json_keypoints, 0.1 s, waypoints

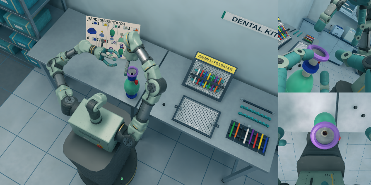R 416 -18 406, 2 0 -100, -49 -87 -1, 142, tips 0 -82 146, 71 41 146, -71 41 146. L 420 99 360, 0 -100 1, -52 1 86, 44, tips 0 29 146, 26 -15 146, -26 -15 147. Base. Camera -350 -415 1673, 43 19 -89, 46 -89 4
{"right": {"points": [413.0, -18.2, 525.7, 455.0, 52.3, 406.4, 376.0, -89.2, 405.0], "thumb": [0.0, -82.4, 146.5], "index": [71.5, 41.4, 146.1], "middle": [-71.0, 41.1, 146.3]}, "left": {"points": [420.0, 219.5, 358.8, 403.7, 99.6, 386.8, 436.6, 99.3, 332.4], "thumb": [0.0, 29.4, 146.1], "index": [25.9, -14.8, 146.3], "middle": [-26.1, -15.1, 146.7]}, "base": [0.0, 0.0, 0.000]}

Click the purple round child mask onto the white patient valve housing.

{"done": true}
